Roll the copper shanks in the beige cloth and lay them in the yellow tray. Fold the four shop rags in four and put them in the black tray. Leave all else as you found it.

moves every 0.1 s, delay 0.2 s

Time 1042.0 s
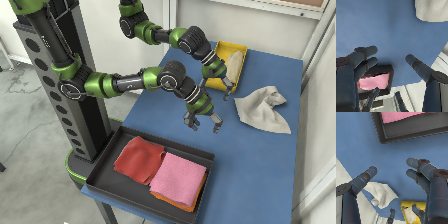C549 R533682392525597498415523547053t500464645i512534646m488534647e422655421 L547682429517595475591475467047t500532646i512468647m488469647e465654511

L539493538497487502500
L539493538497487503500t500502501i500500501m500499501
L539493538497486503500t500492498i500506499m500506499
L539494538498486502500t500499500i500502500m500501500
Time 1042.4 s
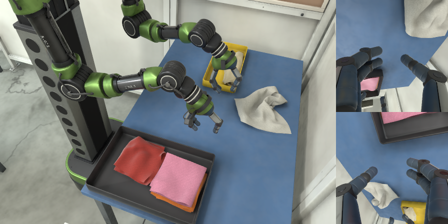C549 R533682392525597498415523547053t500464645i512534646m488534647e422655421 L558680439517595474595477479032t500525645i512475646m488476646e468654511

L539496537498486502500i500501500
L540498536497487502500
L540500535497487502500
L541504535498488502500m500499500
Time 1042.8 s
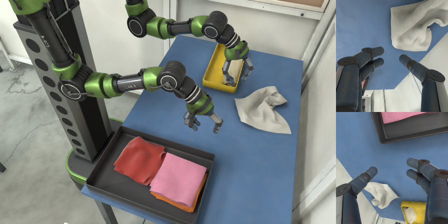C549 R533682392525597498415524547053t500464645i512534646m488534647e422655421 L571678452518595474598480495028t500523645i512478646m488478646e474653511

L541506534498488503500
L541510533498489503500
L541512532498489503500
L541515530498489502500
